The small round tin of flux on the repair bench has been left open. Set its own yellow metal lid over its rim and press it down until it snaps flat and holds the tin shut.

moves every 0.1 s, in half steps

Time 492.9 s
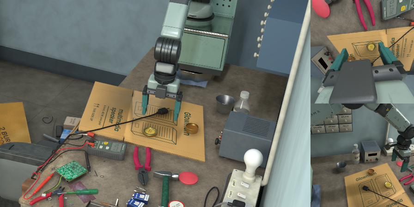C530 R526719609500600500402500521094e541617676

R500500500500500500478
R498506508
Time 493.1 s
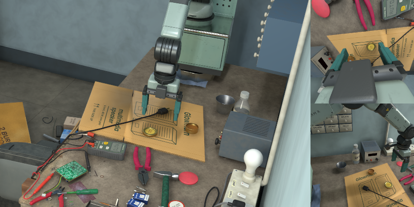C530 R526719609500600500402500521089e541617676

R493518520
R488534535
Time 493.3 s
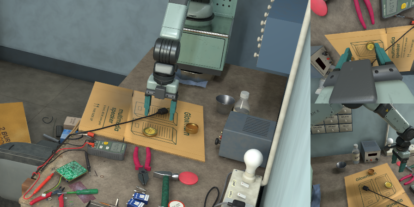C530 R525722612500600500402500521072e541616677

R482550549
R482558554
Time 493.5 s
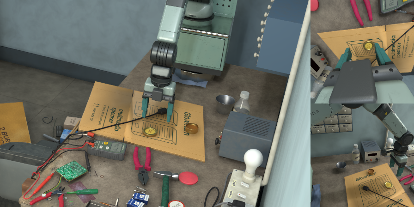C530 R523727617500600500402500521072e540616677

R483560551
R487554542
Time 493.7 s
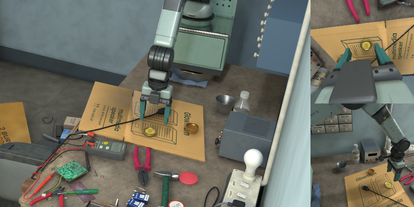C530 R522733622500600500402500521072e538616677

R488546532
R495532519
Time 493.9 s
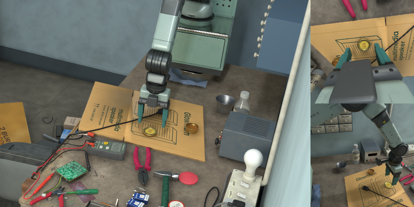C530 R521738625500600500402500521072e536618677

R497522511
R499514505
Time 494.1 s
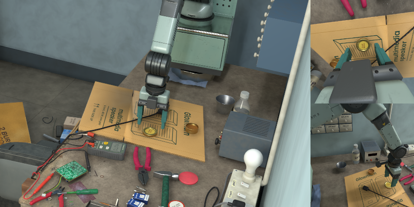C530 R521740626500600500402500521072e536619677

hold
hold
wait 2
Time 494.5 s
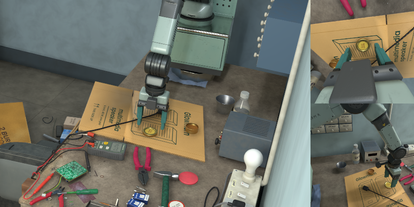C530 R521740626500600500402500521072e536619677

R499512503
R499526505
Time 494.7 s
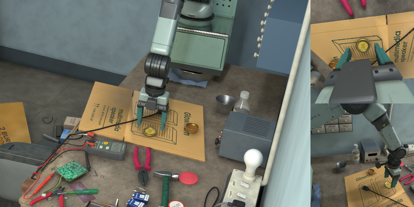C530 R521742626500600500402500521072e536620677

R499534505
R498532504
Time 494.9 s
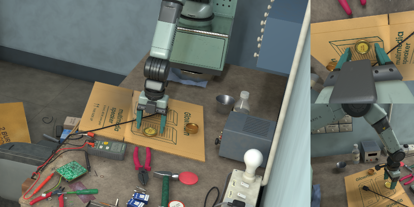C530 R520745627500600500402500521072e535622676

R499524503
R500516500
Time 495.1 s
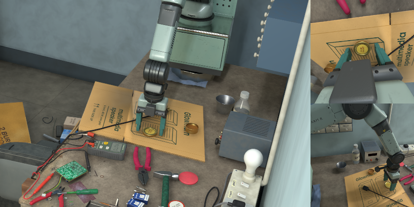C530 R520747627500600500402500521072e535624675

hold
hold
